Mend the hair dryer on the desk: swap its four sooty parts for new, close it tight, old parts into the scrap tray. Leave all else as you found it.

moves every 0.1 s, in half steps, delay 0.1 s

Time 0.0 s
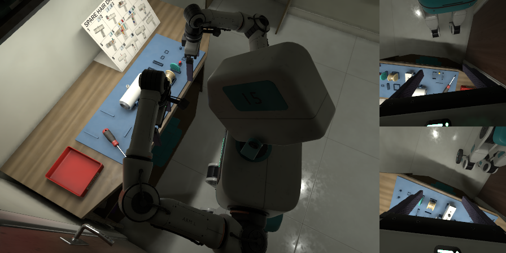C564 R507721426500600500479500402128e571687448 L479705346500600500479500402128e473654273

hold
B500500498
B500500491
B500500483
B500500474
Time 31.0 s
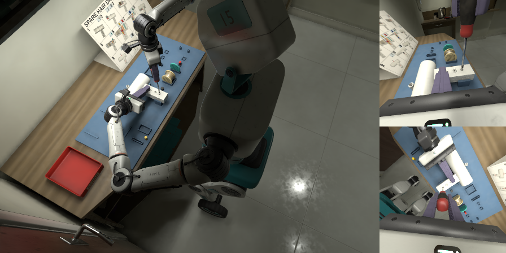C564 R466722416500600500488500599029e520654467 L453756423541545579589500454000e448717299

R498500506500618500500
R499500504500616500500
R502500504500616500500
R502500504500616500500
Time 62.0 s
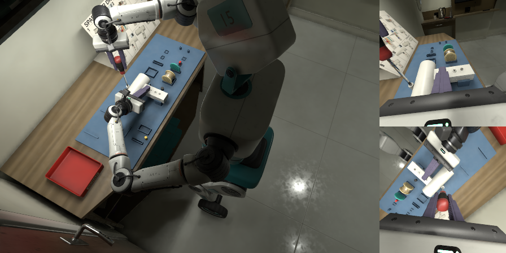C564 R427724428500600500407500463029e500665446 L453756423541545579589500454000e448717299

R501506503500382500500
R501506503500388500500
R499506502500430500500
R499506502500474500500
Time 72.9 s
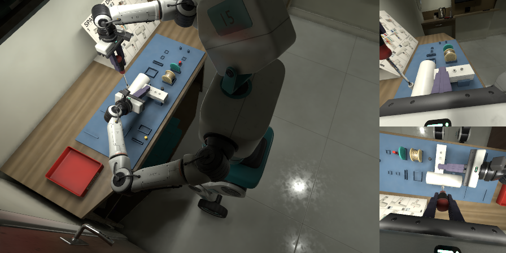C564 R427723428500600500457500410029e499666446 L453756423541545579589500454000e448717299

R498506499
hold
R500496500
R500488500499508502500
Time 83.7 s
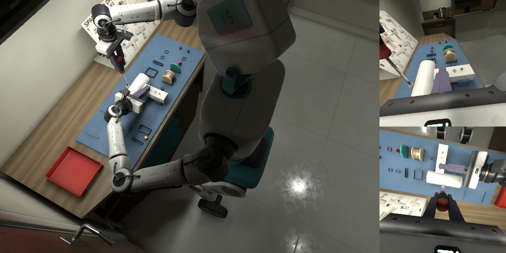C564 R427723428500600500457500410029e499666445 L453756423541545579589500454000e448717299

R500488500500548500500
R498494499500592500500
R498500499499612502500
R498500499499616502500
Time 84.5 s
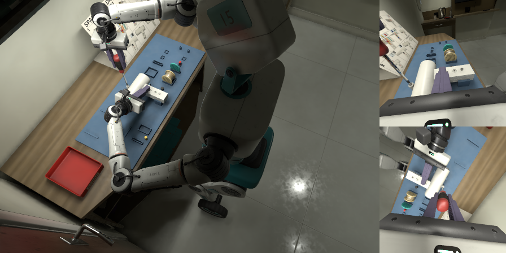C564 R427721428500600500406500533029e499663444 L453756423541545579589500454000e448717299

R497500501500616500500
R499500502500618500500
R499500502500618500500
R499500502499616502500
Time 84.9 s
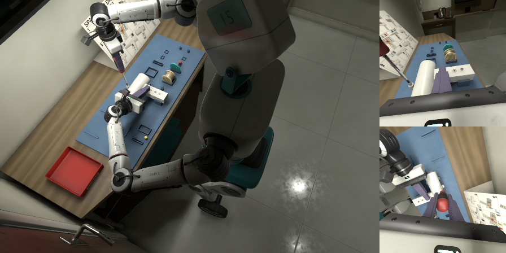C564 R426721428500600500466500594029e499662443 L453756423541545579589500454000e448717299

R499500502500616500500
R499500502500618500500e501488491
R499500502500618500500
R501500503500616500500
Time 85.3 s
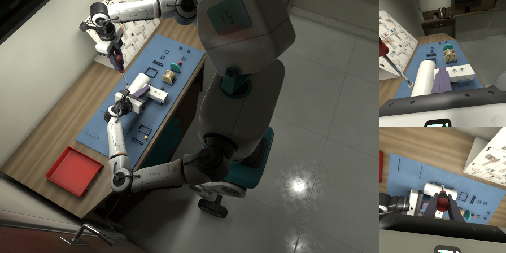C564 R426721428500600500551500586029e500660442 L453756423541545580589500454000e448717299

R501500503500616500500
R500500500500618500500
R500500500500618500500
R502500501500616500500
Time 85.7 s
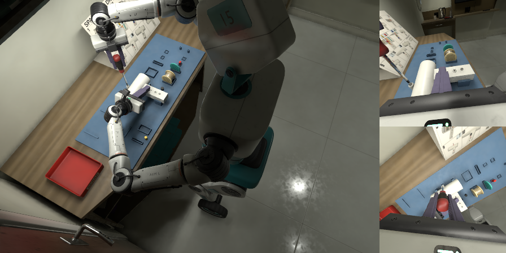C564 R426721428500600500599500515029e500659441 L453756423541545579589500454000e448717299

R502500501498616499500
R502502501498610499500
R500508500500568500500
R500514500500516500500
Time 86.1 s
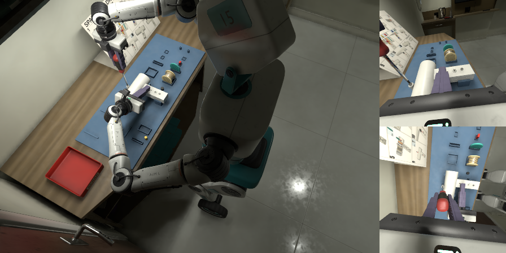C564 R427722428500600500584500445029e501658441 L453756423541545579589500454000e448717299

R500512500500454500500
R500508500500406500500
R497506501500386500500
R497506501500382500500e496508502
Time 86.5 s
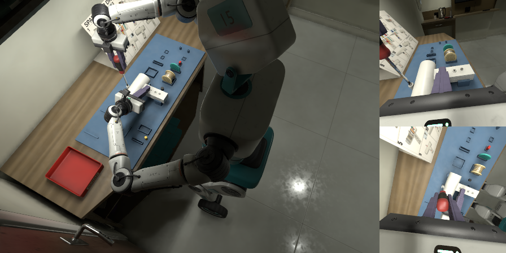C564 R427723428500600500600500498029e500660442 L453756423541545579589500454000e448717299

R498506499500382500500
R498506499500382500500
R498506499500380500500
R500506500500380500500
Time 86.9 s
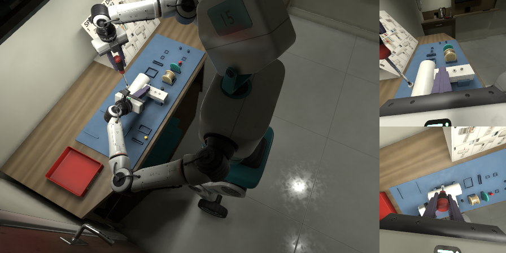C564 R426723428500600500565500576029e500661443 L453756423541545579589500454000e448717299

R500506500500382500500
R500506500501382498500
R500506500501380498500
R502506501501380498500
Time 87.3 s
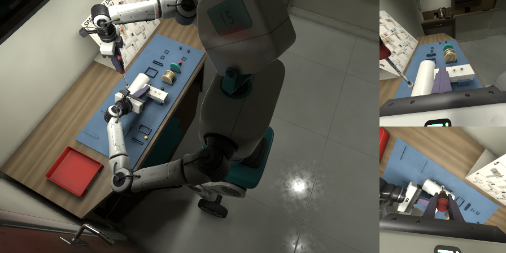C564 R426723428500600501482499598029e500663443 L453756423541545580589500454000e448717299

R502506501500382500500e500502507
R501506503500382500500
R499506502501380498500
R499506502501380498500
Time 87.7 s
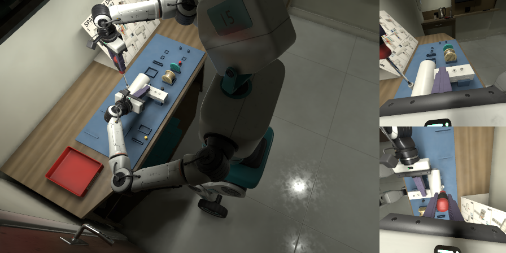C564 R427723428500600500413500549029e500664445 L453756423541545579589500454000e448717299

R499506502500382500500
R501506503500382500500
R499506502500382500500
R499506502500380500500
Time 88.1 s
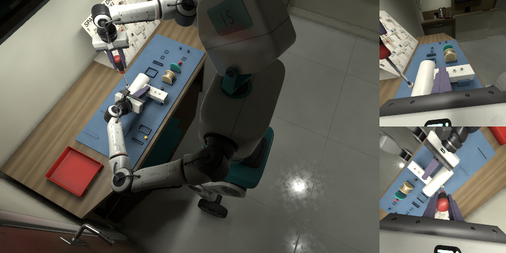C564 R427723428500600500407500463029e499665445 L453756423541545579589500454000e448717299

R499506502500380500500
R499506502500390500500
R500506500500430500500
hold
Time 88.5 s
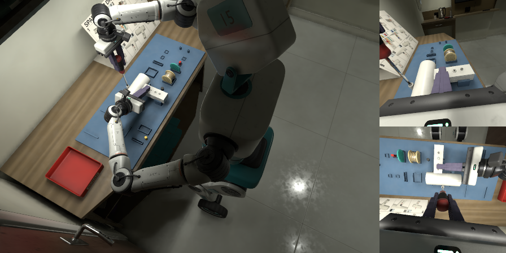C564 R427723428500600500455500410029e499667446 L453756423541545579589500454000e448717299

hold
hold
R497480501 L498480496497500501500
R500452500 L495456489495500504500
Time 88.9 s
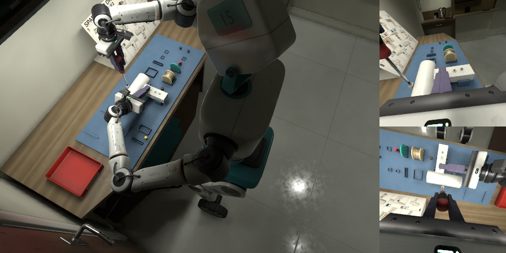C564 R427722428500600500457500410029e499666445 L453755423541545579589500454000e448716299

R512422503 L486438464492502512500
R528412512 L476442435486506517500
R554438527500502500500e543456554 L466462419483508522500
R575474539500504500500 L462490409482510524500
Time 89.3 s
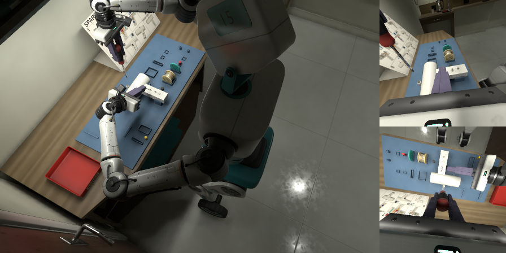C564 R433706431499600500457500410029e504657448 L447743411537557573587506451000e445704290

R591494547498506499500 L461502401478512526500
R602500550498506499500 L456504393475514526500
R608502551499506497500 L452504385474514528500
R609502552499506497500 L452504383472516527500
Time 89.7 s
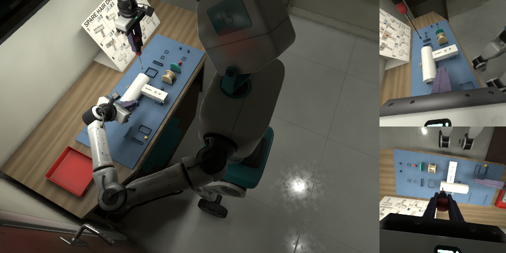C564 R454705442499600500453500412029e522656470 L438744388530575559580514442000e447695279

R608502551499506497500 L452504383472518527500e512462465
R608504551499506497500 L452504383470518526500e512466467
R609502552499506497500 L450502381470518526500e514472468
R608502554499506497500 L450502381470520523500e515474471
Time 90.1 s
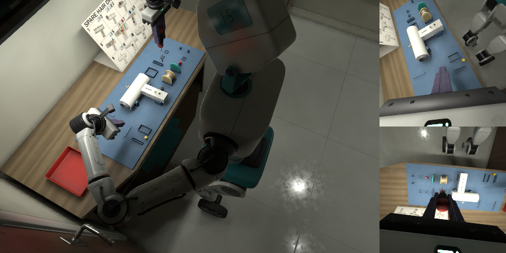C564 R477706453499600500449499414029e543659484 L427744362519590539569516429000e451688271

R607500553499506497500 L450500381470520523500
R608502551499506497500e602528528 L450500381468520522500
R606502550499506497500e600530520 L452498385468520519500
R600504549499504497500 L454498389469518517500
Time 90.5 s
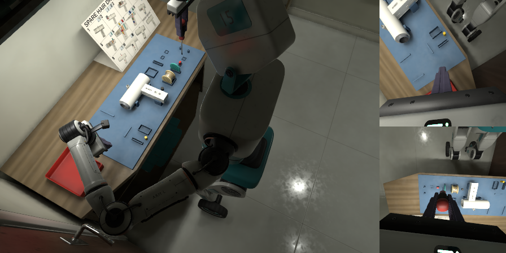C564 R501706464499600500445499417029e566666491 L417744337508598516556509417000e454684265

R585504543499504497500 L460500405474516514500
R565502532 L469500428480512511500
R540500520501502498500 L480500455486508507500
R516500508 L492500480
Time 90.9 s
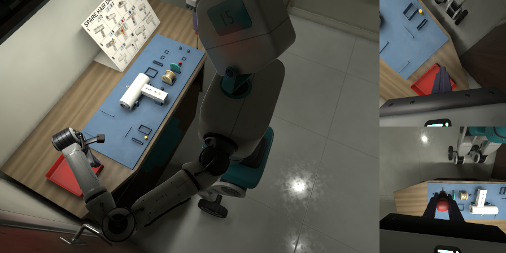C564 R515706471499600500443499418029e579673492 L410744321500600500547500412000e456683262

hold
hold
hold
B499500497
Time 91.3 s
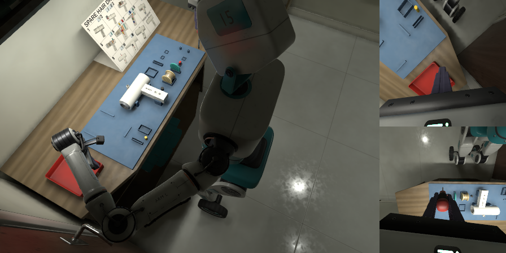C564 R515706471500600500443500418029e579673492 L410744320500600499547499412000e456683262

B497500490
B494500479
B491500469
L501498503 B488500460
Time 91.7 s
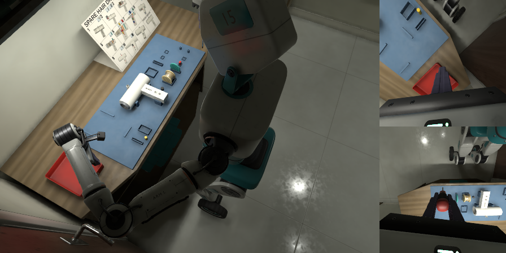C564 R524706473500600500438500421029e589673489 L410744328500600499542499409000e453683267

R503500499 B485501451
B482501443
R503498499 L500500500 B481501436
R502498501500502500500 B479501431
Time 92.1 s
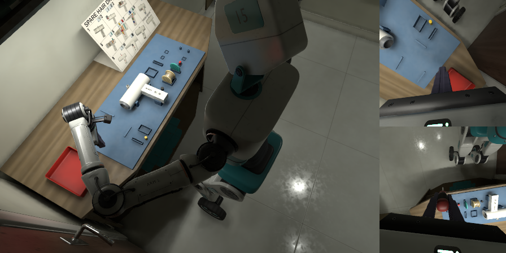C564 R551706473500600500426500433029e618673478 L414744350500600499526499403000e446683282

B478502426
L500500500 B477502423
R501500498 B477502421
B477502421
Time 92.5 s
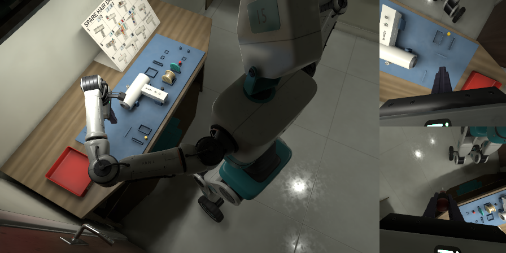C564 R587706466500600500412500453029e653673455 L425744378500600499503499400000e440683305

B477502422
B477501424
B478501428
B480501433
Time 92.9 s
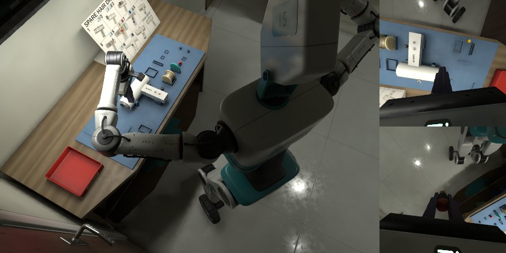C564 R620706450499600500403500474029e682673425 L442744402500600499480499402000e440683328

B482501439
B484501446
B486501455
L499500497 B489500464
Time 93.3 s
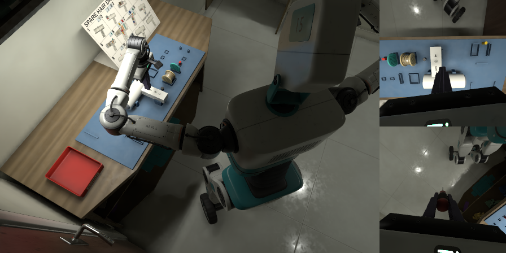C564 R641706434499600500400500491029e698673399 L458744417500600499464499407000e443683344

R497498501 B492500473
B495500483
R496500502498498499500 L497502501 B498500492
B500500491
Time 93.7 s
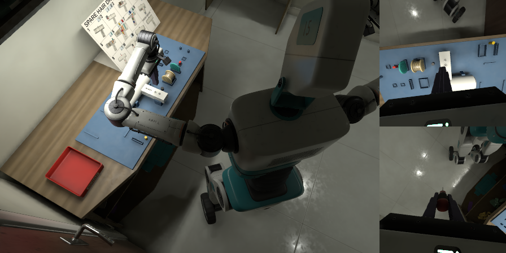C564 R648706428500600500400500496029e702673390 L464744421499600500458499409000e445683349

R499500502500500500500 B501500481
B500500476
R503500499 L503498499 B500500483
hold
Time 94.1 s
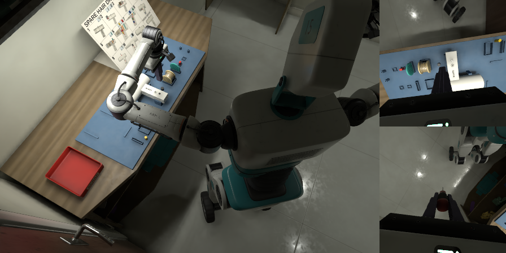C564 R653706425500600500400500501029e706673383 L469744428499600499453499412000e446683357

hold
hold
hold
hold
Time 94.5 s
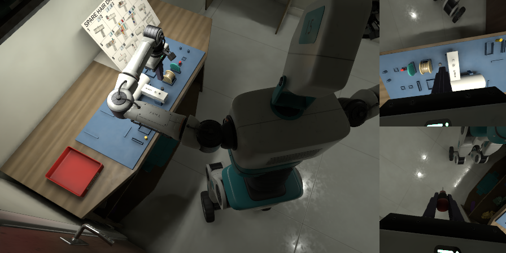C564 R653706425500600500400500501029e706673384 L469744428500600500453499411000e446683357

hold
L476502496
L452506489
L432510486
L425516486501498498500
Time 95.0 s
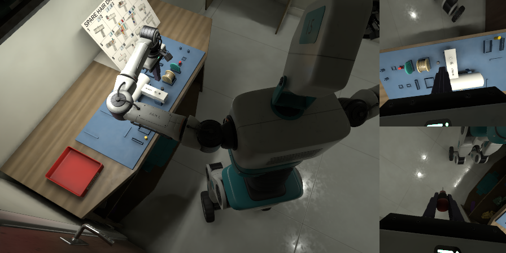C564 R653706425500600500400500501029e706673383 L462744426500600499453499412000e445684353

L443526488
L468532493
L487522498
hold
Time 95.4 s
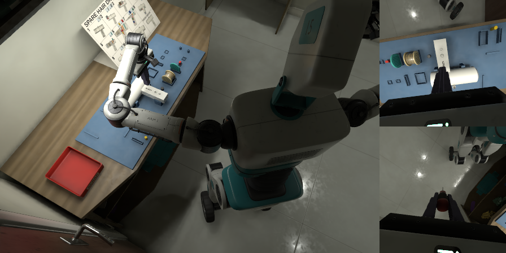C564 R653706425500600500400500501029e706673383 L451750424501600500454500411000e444686349

hold
hold
hold
L500500500500500500540
L500500500500500500540
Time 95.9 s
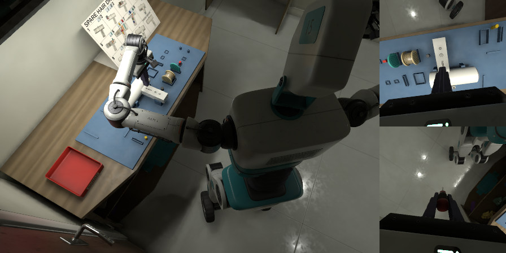C564 R653706425500600500400500501029e706673383 L451750424500600500454500411000e444686349

L500500500500500500540
L500500500500500500540
L500500500500500500523
hold
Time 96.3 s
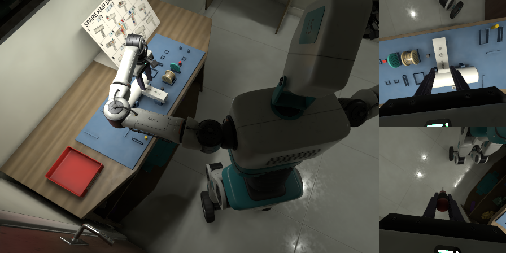C564 R653706425500600500400500501029e706673383 L451750424500600500454500411055e444686349

hold
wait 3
L500514500
L498538499
L497554498
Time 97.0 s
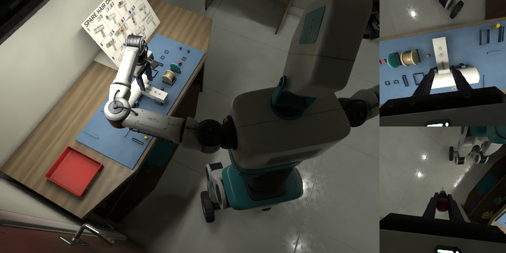C564 R653706425500600500400500501029e706673383 L451754424500600500454500411055e444687349

L496554499502498501500
L497538501
L500516500
hold
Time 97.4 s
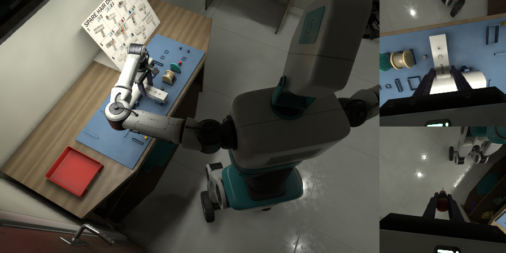C564 R653706425500600500400500501029e706673383 L451762424500600500455500411055e444689349

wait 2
L500500500500500500460
L500500500500500500460
L500500500500500500460
hold
L500500500500500500460
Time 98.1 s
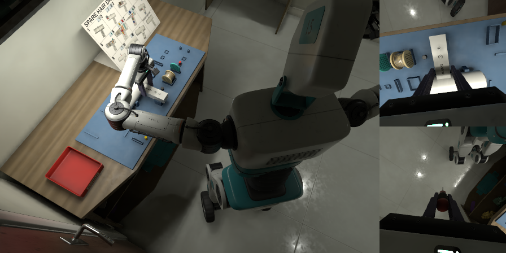C564 R653706425500600500400500501029e706673383 L451762424500600500455500411043e443689349

L500500500500500500490
L500500500500500500490
L500500500500500500490
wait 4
L500476500
L498450499
L490422490
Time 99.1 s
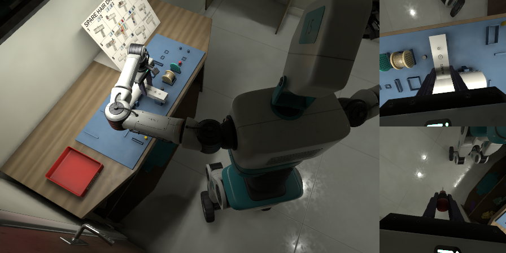C564 R653706425500600500400500501029e706673383 L451759424500600501455501411043e443688349

L475412476
L449440446
L423478421
L410500408
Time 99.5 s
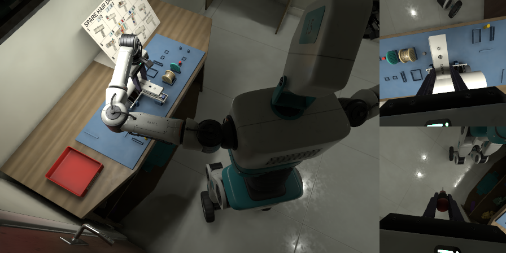C564 R653706425500600500400500501029e706673383 L442744416500600501455501411043e441686338

L409504407
L409502407
L411506411
L418526418
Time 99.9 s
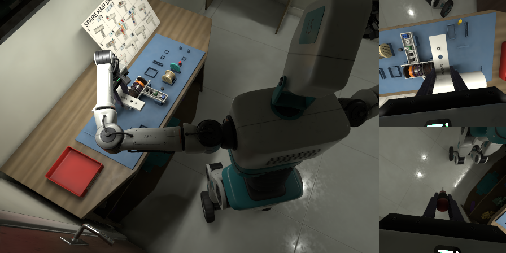C564 R653706425500600500400500501029e706673383 L422745395500600501455501411043e441687321

L431546431
L459556458
L484554482
L496534495
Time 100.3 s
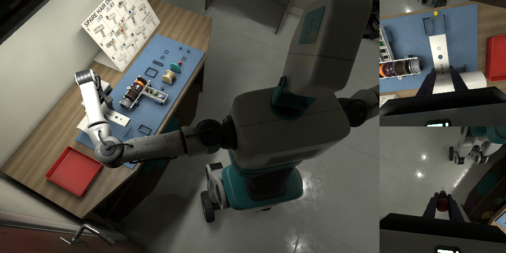C564 R653706425500600500400500501029e706673383 L410755383501600500455501411043e442688315

hold
hold
hold
hold
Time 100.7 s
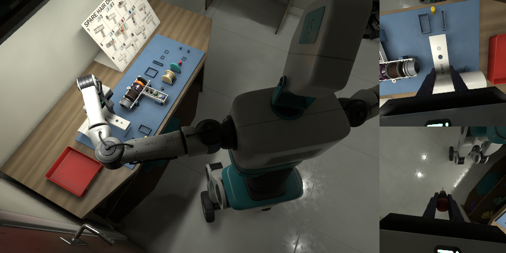C564 R653706425500600500400500501029e706673383 L410758383500600500455500411043e442688314

L501516503
L502534501
L500544500499502502500
L500544500
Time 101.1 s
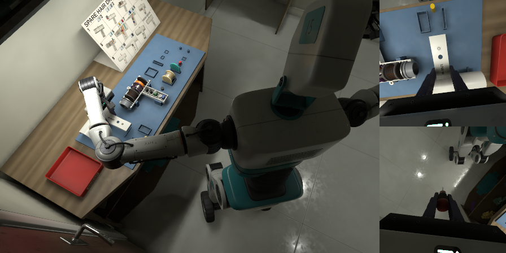C564 R653706425500600500400500501029e706673383 L410764383500600500454500411043e442688315

L500536500500500500500
L500528500
L500516500
hold
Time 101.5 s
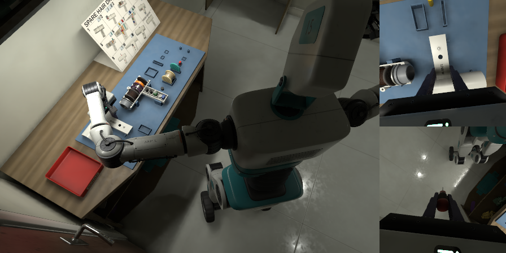C564 R653706425500600500400500501029e706673383 L410770383500600500454500411043e442688316

hold
hold
L500500500500500500514
L500500500500500500512
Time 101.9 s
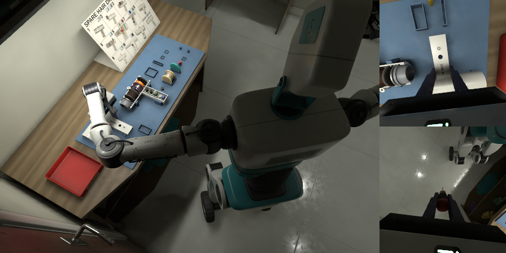C564 R653706425500600500400500501029e706673383 L410770383500600500454500411043e442688316

hold
hold
hold
hold
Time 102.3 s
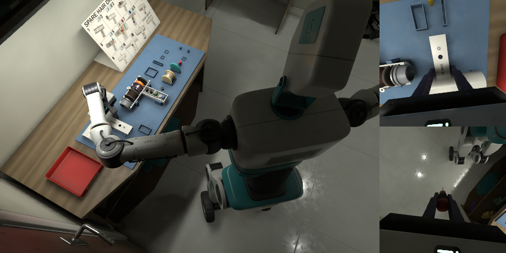C564 R653706425500600500400500501029e706673383 L410770383500600500454500411055e442688316

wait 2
L500474500500500500491
L502442501
L502414504
L507400512
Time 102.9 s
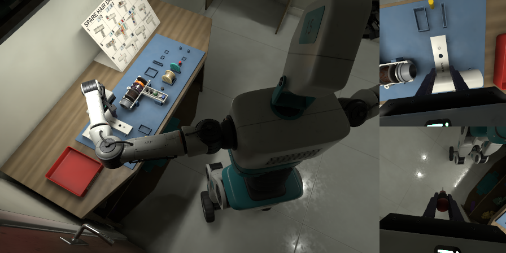C564 R653706425500600500400500501029e706673383 L411762383500600500454500411046e442688315

L523410537
L543430565
L556460589
L562486598
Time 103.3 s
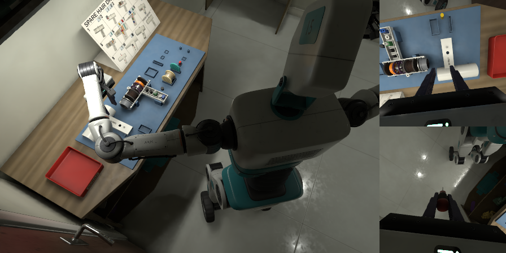C564 R653706425500600500400500501029e706673383 L417744393500600500455500411046e441687325

L562504598
L557512587
L541522564
L525530538e503500531
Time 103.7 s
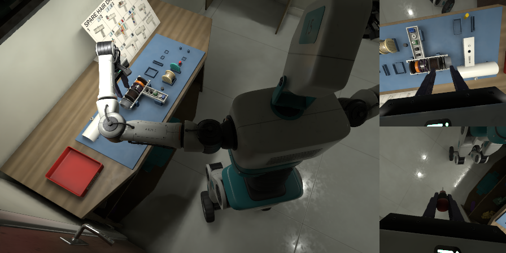C564 R653706425500600500400500501029e706673383 L430745413500600500454500411046e442688341

L510522517
hold
hold
hold
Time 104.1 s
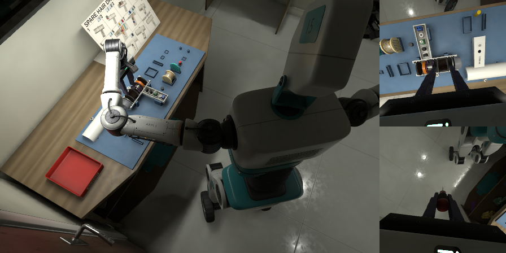C564 R653706425500600500400500501029e706673383 L432749417500600500455500411046e442688343

hold
L500522500
L500544500
L500550500
